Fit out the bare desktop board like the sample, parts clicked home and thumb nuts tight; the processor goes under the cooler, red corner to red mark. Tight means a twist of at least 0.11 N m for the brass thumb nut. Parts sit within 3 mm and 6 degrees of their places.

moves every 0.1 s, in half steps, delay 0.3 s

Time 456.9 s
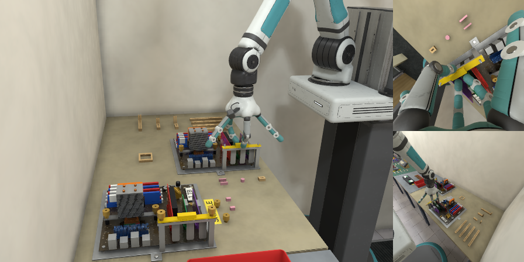C522 R537604496503600497484503599022t500480647i613463629m511515646r489515647l388463630e591464536

Rl498499498
R502498502m501501501r500501500
Rt500490503i496501503m506509504r494509503l502500501
Rt500467507i488504510m520527507r481527507l511504509
Rt500448504i479507514m532545503r468545503l520507514
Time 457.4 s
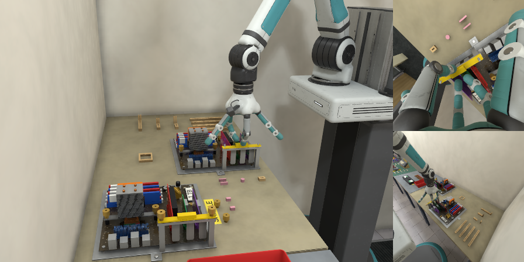C522 R537603496503600497484503599023t500480647i613464629m511515646r489516647l388464630e591464536

Rt500447497i478507513m534547496r466547496l521507511
Rt500461493i484505508m524533493r476533493l513504506
Rt500481495
hold
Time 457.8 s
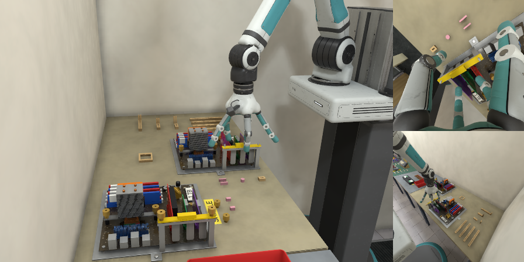C522 R537603496503600497484503599124t500429652i594470643m541556652r459556652l408470645e591464536

Rt500498499
Rt500505500i497501501m499499500r500499500l502501500
R500494500t500510500i494502501m497496500r503496500l505502500
R500490498t500512500i491503501m495493500r505493500l508503500
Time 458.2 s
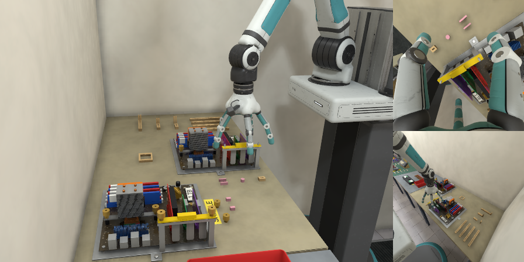C522 R537603496503600497484503599158t500410647i586472646m553573647r448573647l414472647e591464536

R498488494t500509500i490503500m494492500r506492500l509503500
R496488490t500506499i490503499m494492499r506492499l509503499
R493490486t500504499i491503499m494492499r506492499l510503499
R491492482t500504500i491503500m494492500r506492500l510503500
